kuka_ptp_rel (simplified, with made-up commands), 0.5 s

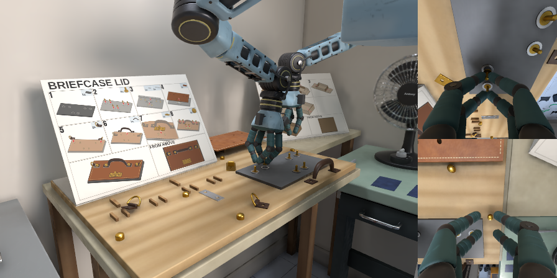R joints 69 48 -101 110 -113 71 -23, 394 -171 94, 0 0 -100, 0 -100 0, 20, tips 19 -18 131, 19 18 131, -19 18 131, -19 -18 131. L joints 73 14 -116 100 -112 78 -85, 327 54 59, -1 23 -97, -100 0 1, 1, tips 18 8 131, 19 -9 132, -19 -6 130, -19 5 130. Torso joints 834. Base. Camera -135 660 314, 72 -64 -26, -67 -75 -1

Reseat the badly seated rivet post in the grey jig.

R: GRIP(20.2)
L: PTP_REL {A1 -0.29, A2 1.90, A3 -0.28, A4 1.47, A5 -1.77, A6 -2.65, A7 0.13}
L: GRIP(0.0)
